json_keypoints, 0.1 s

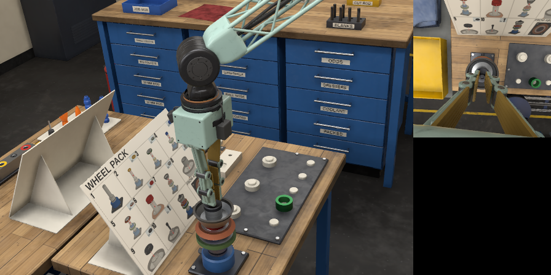R 770 510 220, 0 0 -100, -8 -100 0, 15. Camera 239 1397 977, 44 -74 -50, -88 -46 -9
{"arm": {"points": [770.3, 510.3, 339.8, 771.6, 527.8, 219.8, 768.8, 492.7, 219.8]}}

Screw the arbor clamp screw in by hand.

{"arm": {"points": [770.2, 510.4, 340.0, 776.1, 522.8, 220.0, 764.1, 498.0, 220.0]}}
